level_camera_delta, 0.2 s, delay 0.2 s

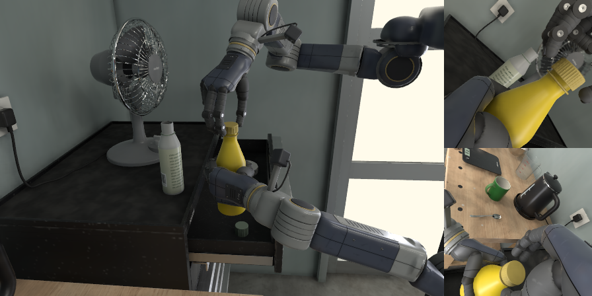R 10 199 600, 0 100 0, -66 0 -75, 47, tips 15 16 124, 24 78 125, 7 77 125, -10 41 65, -22 39 59. L 5 299 639, 2 1 100, 100 5 -2, 31, tips 9 -8 123, 21 -54 119, 4 -54 116, -12 -52 117, -30 -71 112. Camera 1351, -1 38 92, 100 3 0

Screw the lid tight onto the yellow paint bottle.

R501499501500431500499t500500500i500499500m500500500r500500500l500500499 L500499500500500500485t500485500i499509496m501507495r501505497l501501500
